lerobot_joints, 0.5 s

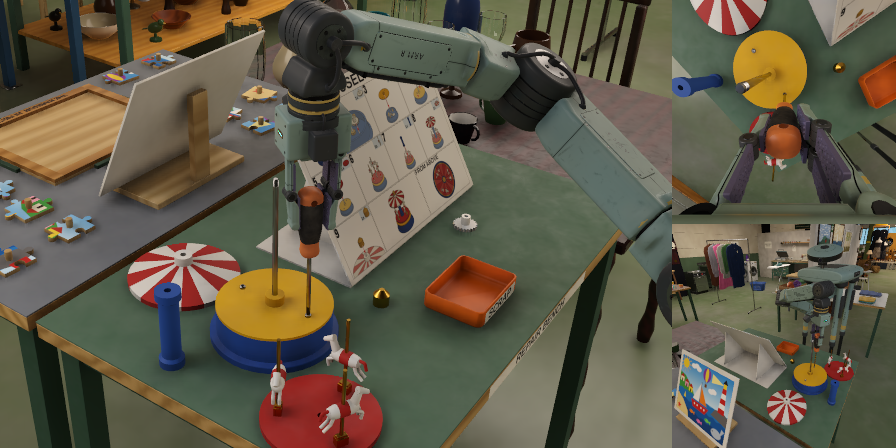R joints 13 115 -75 80 -67 108 101, 668 280 225, 1 0 -100, -45 -89 0, 31. Torso joints 618. Base. Camera -20 1034 835, 55 -65 -52, -74 -67 4
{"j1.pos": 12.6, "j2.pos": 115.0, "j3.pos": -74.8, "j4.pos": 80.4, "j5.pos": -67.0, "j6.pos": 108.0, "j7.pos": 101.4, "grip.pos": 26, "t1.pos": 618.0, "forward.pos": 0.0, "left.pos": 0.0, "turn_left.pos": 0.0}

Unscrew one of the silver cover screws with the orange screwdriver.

{"j1.pos": 11.9, "j2.pos": 110.8, "j3.pos": -70.8, "j4.pos": 81.6, "j5.pos": -71.0, "j6.pos": 111.0, "j7.pos": 38.5, "grip.pos": 18, "t1.pos": 619.5, "forward.pos": 0.0, "left.pos": 0.0, "turn_left.pos": 0.0}
